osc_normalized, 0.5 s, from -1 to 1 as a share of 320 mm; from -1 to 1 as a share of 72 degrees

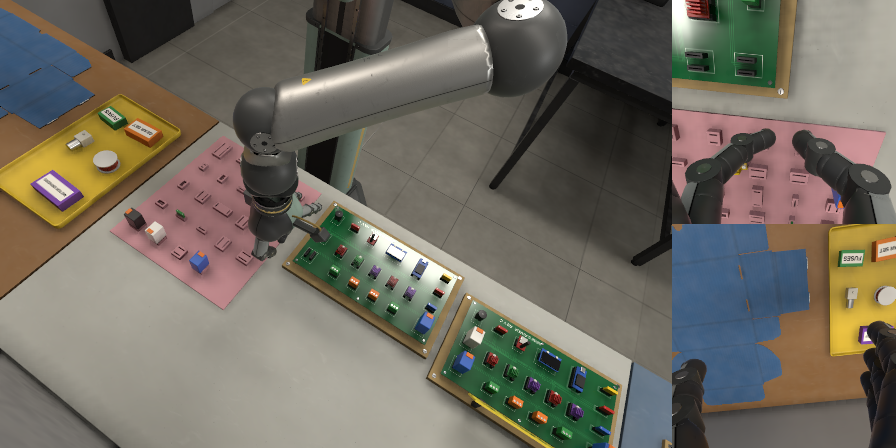R 537 -448 334, 0 0 -100, 0 100 0, 126, tips 0 -75 145, 23 74 147, 0 74 147, -23 74 147. L 513 261 89, -8 0 -100, 100 5 -8, 13, tips 0 16 145, 23 -103 129, 0 -14 147, -23 -102 129. Base. Camera 795 484 728, -51 -21 -84, -56 82 13

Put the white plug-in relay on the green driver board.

[0.000, -0.002, -0.001, 0.000, 0.000, 0.000, -1.00, 0.000, 0.000, 0.000, 0.000, 0.000, 0.000, 0.000, 0.000, 0.000, 0.000, 0.000, 0.000, 0.184, -0.396, -0.002, 0.000, -0.013, -0.004, 0.79, 0.000, 0.000, 0.000, 0.000, 0.000, 0.000, 0.000, 0.000, 0.000, 0.000, 0.000, 0.000, 0.000, 0.000, 0.000]
